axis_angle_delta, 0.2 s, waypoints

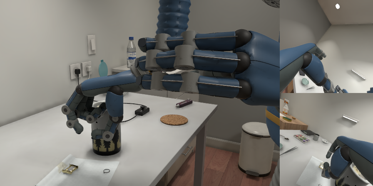R 733 -209 128, 33 -2 -95, 82 -49 29, 9, tips 30 50 176, 32 100 178, 11 70 119, -18 64 107. L 590 47 353, 62 -77 -15, -75 -54 -38, 154, tips 26 17 196, 37 -167 199, 7 -168 200, -22 -169 194. Camera 801 468 429, -30 -92 -26, -95 31 0

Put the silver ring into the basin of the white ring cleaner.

right position: -3.2 1.2 -5.9; rotation: -0.18 0.86 0.47 10.8; gripper: 0.9; thumb: 0.0 0.0 0.0; index: 0.0 0.0 0.0; middle: 0.0 0.0 -0.1; ring: 0.0 0.0 -0.1
left position: 0.0 0.0 0.0; rotation: 0.25 -0.78 -0.57 0.1
